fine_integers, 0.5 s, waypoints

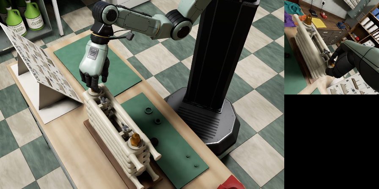R 627 -337 263, -1 0 -100, 100 -4 -1, 20, tips 20 27 149, 21 80 149, 8 52 89, -13 49 79. Base. Camera 1227 76 1126, -56 -23 -79, -38 93 0
62677,-33686,26332,-22619,-21735,46,1956,1964,2722,14888,2143,7960,14929,775,5216,8941,-1325,4857,7935,0,0,0

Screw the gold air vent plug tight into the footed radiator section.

64063,-35497,26332,-22697,-21693,50,2241,1962,2640,14808,1937,8566,15006,758,5232,8899,-1328,4867,7901,9,0,-10
